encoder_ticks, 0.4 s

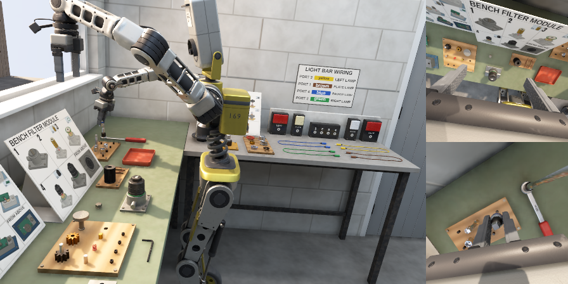R joints 100 42 -112 78 -92 68 -127, 577 -285 135, 25 -7 -97, -27 -96 0, 22. L joints 140 33 -125 58 -53 108 -161, 486 296 448, 0 0 -100, 0 -100 0, 110. Torso joints 470. Base. Camera 68 1300 605, -5 -95 -32, -100 2 9
3189,2530,775,2941,1006,2819,603,22,3641,2418,627,2712,1441,3279,216,110,470,0,0,2048

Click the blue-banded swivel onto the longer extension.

3273,2552,793,2863,1076,2912,478,0,3641,2418,627,2713,1440,3279,216,110,470,0,0,2048
